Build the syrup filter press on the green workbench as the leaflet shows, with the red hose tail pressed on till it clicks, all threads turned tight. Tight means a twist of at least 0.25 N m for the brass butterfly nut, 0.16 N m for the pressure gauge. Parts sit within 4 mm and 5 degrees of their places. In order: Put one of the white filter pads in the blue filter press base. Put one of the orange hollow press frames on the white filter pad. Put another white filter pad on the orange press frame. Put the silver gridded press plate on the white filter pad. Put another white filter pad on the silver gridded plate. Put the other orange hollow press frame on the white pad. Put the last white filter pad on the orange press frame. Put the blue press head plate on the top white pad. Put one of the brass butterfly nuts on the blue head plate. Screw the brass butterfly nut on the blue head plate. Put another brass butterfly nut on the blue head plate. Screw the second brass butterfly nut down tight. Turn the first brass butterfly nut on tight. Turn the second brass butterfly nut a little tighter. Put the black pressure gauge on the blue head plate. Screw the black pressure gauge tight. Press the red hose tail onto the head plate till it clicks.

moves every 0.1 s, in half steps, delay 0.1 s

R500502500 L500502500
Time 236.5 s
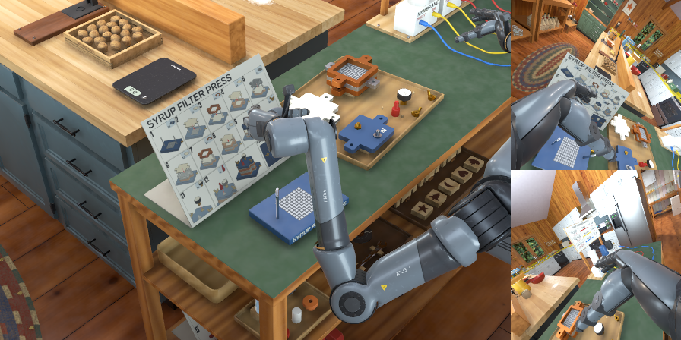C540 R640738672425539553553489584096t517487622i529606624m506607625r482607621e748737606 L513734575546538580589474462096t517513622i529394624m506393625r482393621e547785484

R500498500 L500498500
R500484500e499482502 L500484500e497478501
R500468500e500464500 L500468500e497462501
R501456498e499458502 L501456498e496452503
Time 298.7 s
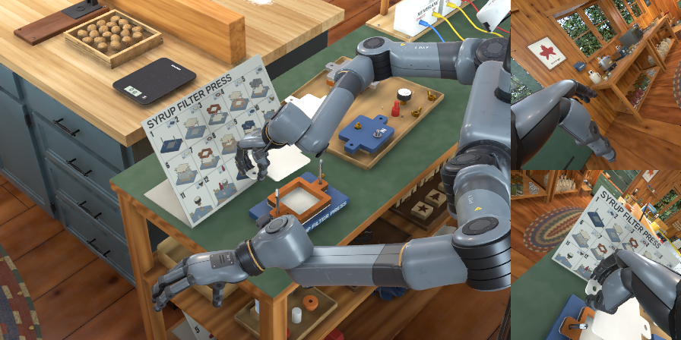C540 R497782578500600499432500573028t517523623i525568625m506568625r487538559e575736625 L467756463456589491588545516096t517513622i529394623m506393625r482393621e586697423

hold
hold
R516504493
R530508487503498499500 L501504494
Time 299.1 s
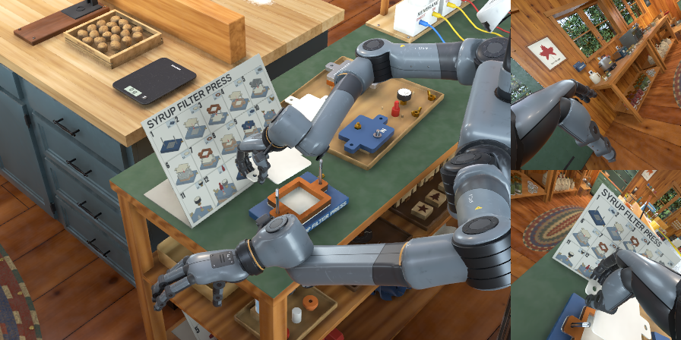C540 R499783578500600500431500573028t517523623i525568625m506568625r487538559e576736625 L467756463456589491588545516096t517513622i529394623m506393625r482393621e586697423

R541512484
R545512484504498497500
R545516484
R537518484503500499500
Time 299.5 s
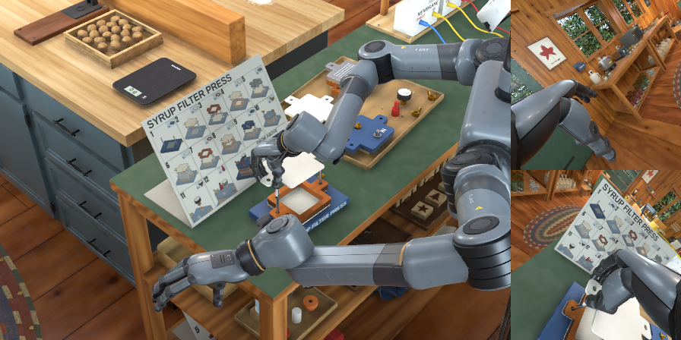C540 R508786575501600502431499572028t517523623i525568625m506568625r487538559e577739627 L467756463456589491588545516096t517513622i529394623m506393625r482393621e587697423

R522518489503500499500
R508516493
R503512495
Re512492523
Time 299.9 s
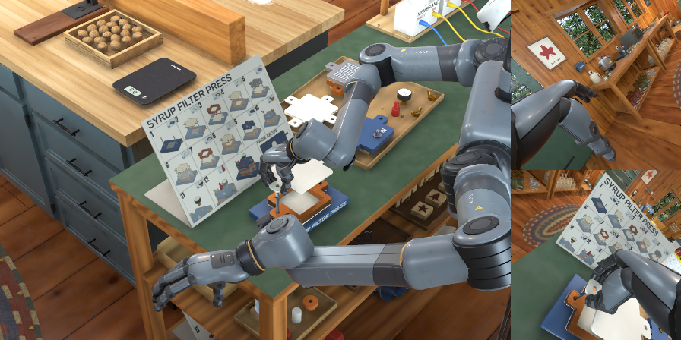C540 R510788574501600503431499572028t517523623i525568625m506568625r487538559e578741627 L467756463456589491588545516096t517513622i529394623m506393625r482393621e587697423

hold
hold
hold
hold
R498500499 L499502497
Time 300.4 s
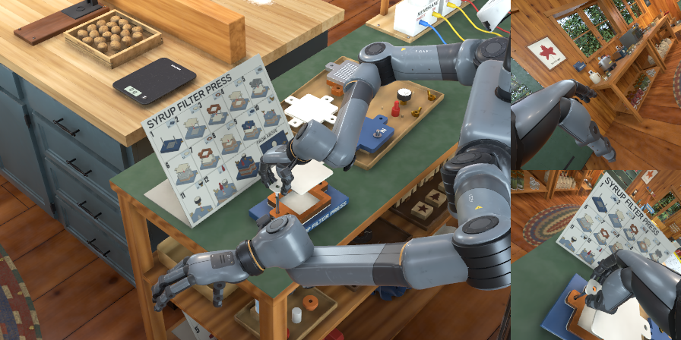C540 R510788574501600503431499572028t517523623i525568625m506568625r487538559e578740627 L467756463456589491588545516096t517513622i529394623m506393625r482393621e586697423

R498502499
hold
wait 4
R502504497
R502508497
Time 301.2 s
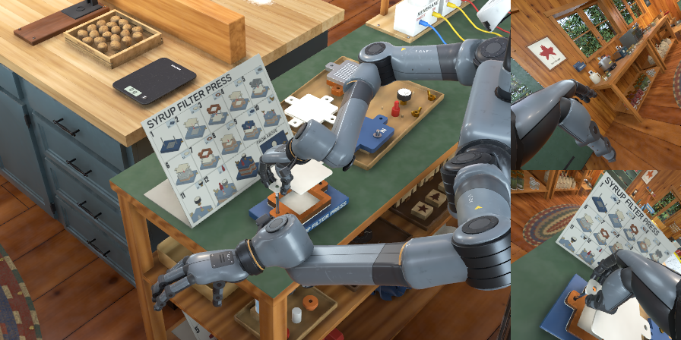C540 R510788575501600503431499572028t517523623i525568625m506568625r487538559e578740627 L467755463456589491588545516096t517513622i529394623m506393625r482393621e586697423

R500510496
R500510496
R502510497
R502510497
